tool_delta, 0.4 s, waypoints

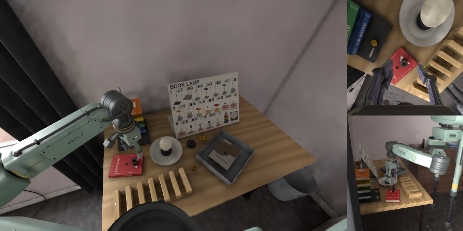R -164 498 307, 0 100 0, 76 0 -65, 59. Base. Head -20 44. Camera 622, 0 70 72, 100 0 0

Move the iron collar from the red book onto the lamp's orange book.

R500500523500500499500 B499500500 E500500
